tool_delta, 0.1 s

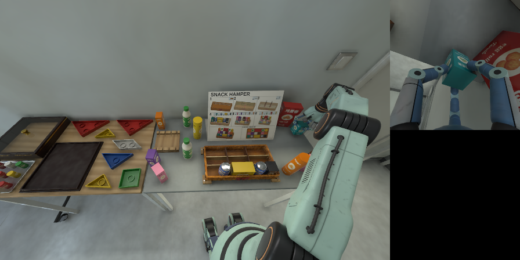R 660 605 519, 6 99 9, 2 -9 100, 45, tips 0 -23 145, 31 17 146, -30 16 146. Base. Camera 1490, 0 78 63, 100 0 0

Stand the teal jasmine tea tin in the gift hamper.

R528488475501500510485t500511495i483491494m516492494 B500500500
